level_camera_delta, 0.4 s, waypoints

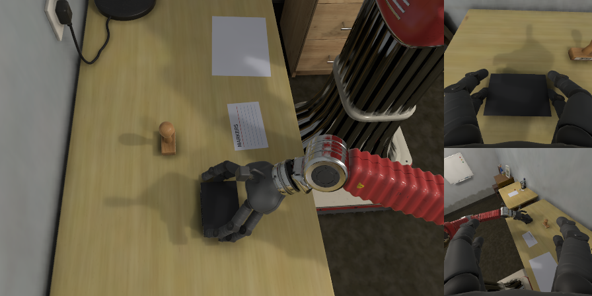R 137 301 700, -16 39 -91, -93 24 27, 126, tips 18 -74 147, 18 74 147, -18 74 147, -18 -74 147. L 20 699 265, -74 66 -7, -9 1 100, 100, tips 18 58 147, 18 -58 147, -18 -60 146, -18 60 146. Camera 730, 4 87 49, 100 -5 0

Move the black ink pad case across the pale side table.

L500499500500500500519t500510500i500489500m500508505r500490505
